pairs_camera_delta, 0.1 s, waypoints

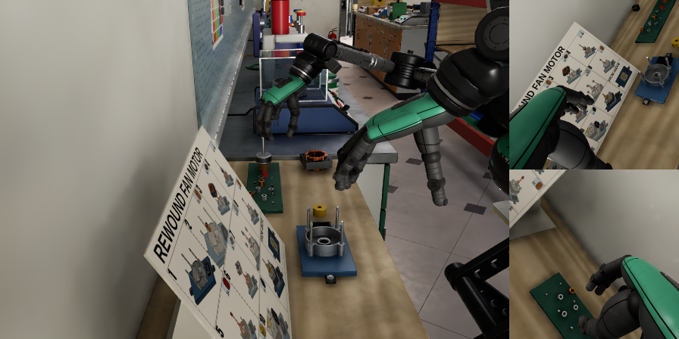R 58 -85 1055, 0 93 38, -94 13 -32, 36, tips 15 20 124, 24 70 126, 6 73 125, -10 40 66, -21 39 60. L 179 22 577, 2 92 39, 83 20 -52, 96, tips 15 12 123, 21 -106 124, 4 -106 125, -13 -107 122, -28 -104 102. Base. Camera 1363, -3 -92 -39

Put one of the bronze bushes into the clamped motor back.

R: position x=-19 y=+28 z=+12 rotation rx=+0.5 ry=+2.3 rz=-1.2 grip=-15 thumb thumb_x=+0 thumb_y=+8 thumb_z=+0 index index_x=+0 index_y=-5 index_z=+0 middle middle_x=+0 middle_y=-7 middle_z=+0 ring ring_x=+0 ring_y=+1 ring_z=+0 little little_x=+0 little_y=+0 little_z=+0 | L: position x=+10 y=+32 z=-34 rotation rx=-0.1 ry=+10.3 rz=+4.4 | base forward=+0 left=+0 turn_left=+0.0
